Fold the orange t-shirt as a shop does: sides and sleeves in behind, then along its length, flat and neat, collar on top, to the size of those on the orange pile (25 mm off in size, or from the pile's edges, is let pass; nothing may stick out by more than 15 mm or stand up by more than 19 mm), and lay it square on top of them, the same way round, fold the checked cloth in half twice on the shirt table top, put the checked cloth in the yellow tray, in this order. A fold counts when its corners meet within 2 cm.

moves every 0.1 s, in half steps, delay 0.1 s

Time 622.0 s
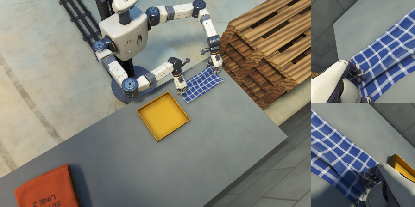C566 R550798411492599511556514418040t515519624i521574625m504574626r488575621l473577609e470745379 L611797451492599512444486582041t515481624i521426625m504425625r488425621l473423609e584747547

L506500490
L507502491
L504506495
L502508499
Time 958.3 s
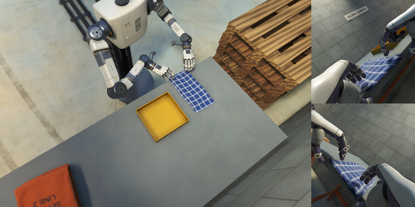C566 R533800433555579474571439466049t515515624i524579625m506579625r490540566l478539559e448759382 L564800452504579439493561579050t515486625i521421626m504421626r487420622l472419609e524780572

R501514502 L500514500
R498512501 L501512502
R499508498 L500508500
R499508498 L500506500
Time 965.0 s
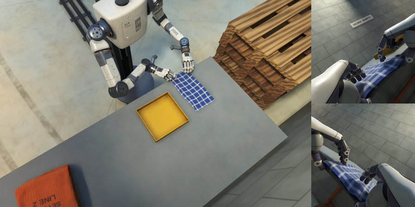C566 R538803431565570469563428470046t515516624i524577625m506577625r490540566l478539559e449762385 L563803449505570428494572569047t515485625i521422626m504423625r487422622l472421610e515786566

Rt500503500i500495500m500495500r499500500l501500500 Lt501484496i500508498m500504499r500506500l500506500
Rt500502500i500496500m500495500r500500501 L500500500t500496499i500504499m500502500r500506500l500506500
Rt500501501i500496501r500500501l500500501 Lt501486497i499511498m500507499r500507500l500507500
Rt500500501 Lt502481494i499513497m500507498
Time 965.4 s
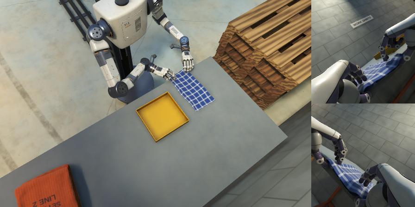C566 R537802432565570469563428470030t515524624i524570625m506570625r490540566l479539559e449762385 L563802450505570428494572569022t516469623i521434625m504431625r487433622l472432610e515785568

Rt500508499i499496499m500496499r500500498l500500499 Lt500502501i500499501m499500500
Rt500502500i500498500m500498500r500500499l500500501 Lt499502501i500498501m500500501r500502500l501502500
Rt500507498i500495499m500497499l500500499 Li500496501m500500501r500502500l501503500
Rt500498501i500500501m500500501r500500501l500500501 Lt499502501r500502500
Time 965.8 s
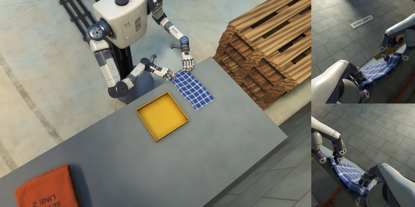C566 R537802432565570469563428470023t515528624i523567625m506567625r490540565l479539559e449762385 L563802450506570428494572569015t516466622i521438625m504434625r487438622l472436610e515785568

R498500501t500502500i500496500m500496500 Lt499501502i500502501m500504500r500504500l500503500
R495492503i500496500 L497492506t500500501m500504500r500506500l500506500
R490486506t500504500i500494500m500495500 L494484513499500498500t500498501m500504500r500506500
R491488505501500497500i500495500m500496500 L495486512t500496500i501505500m500504500r500506500l500506500
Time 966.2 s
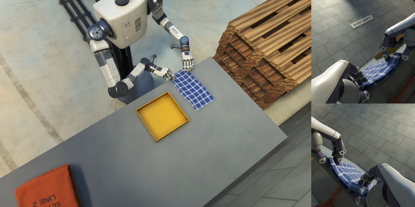C566 R536802432565570469563428470020t515529624i524564625m506564625r490540566l478539560e449762385 L563802451505570428494572569014t515467624i520439625m504438625r487442622l473440610e515785568

Rt500503500i500495500m500496500 Li501505500m500504500r500506500l500506500
R500500500500500500500t500504500i500494500m500495500 Lt500496500i500505500m500504500r500506499l500506500
Ri500495500m500496500 Lt500496500i500505500m500504500r500506499l500506499
Rt500504500i500494500m500495500 Lt500496500i500506500m500504500
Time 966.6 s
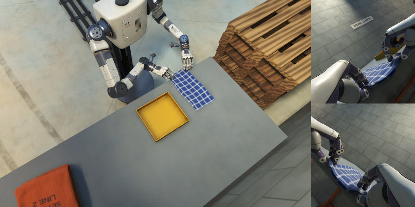C566 R535800433565569469562428470010t515533624i524558626m506559625r490540566l478539560e448762385 L562800452506569428495572569005t515464624i521444626m504443625r487449622l472448610e514784570

Rt500504500i500494499m500495500 Lt500496500i500506500m500504500
Rt500504500i500494499m500495500 Lt500495500i500507499m500505500
Rt499504500i500494499m500495500 Lt500493500m500505500
Rt500505500m500495500 Lt500495499i499504498m500506499
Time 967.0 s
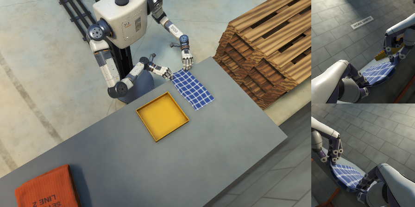C566 R535800433565569469562428470001t515536624i524551625m506554626r490540566l478539560e448762385 L562800452506569428495572569001t515463625i522447626m504446626r487453621l472451609e514784569

Rt500506500m500494500 Li499503499
Rt500505498i499497499m500497498 Lt501487496i499508498m500503498
Rt501515495i497493497m499492496r500500498l501500498 Lt502479493i499512496m500504497
Rt502523492i496489496m499488494r500500497l501500497 Lt503474490i498515494m500506497
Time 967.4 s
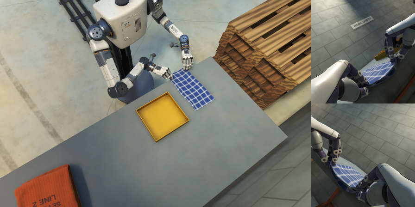C566 R535800433565569469562428470000t515536626i525550626m507552627r490540566l478539560e448762385 L562800452506569428495572569000t515463626i521448626m504449626r487453621l472451609e514784569

Rt503526490i496488495m498487493
Rr500500497l501500497 Lm501506497
Rr500500497 L500500500
Rt504524491i494491496l501500497
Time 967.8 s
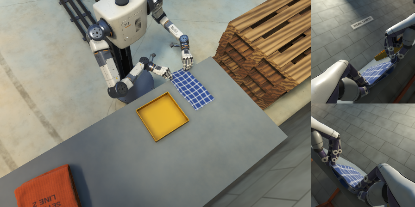C566 R535800433565569469562428470000t513538625i526547625m502551626r490540563l479539557e448762385 L562800452506569428495572569000t514461626i519448626m503449626r487453621l472451609e514784569

Rr500500497
Rl500500498
Ri496490496r500501497l500500498
Rl500501498
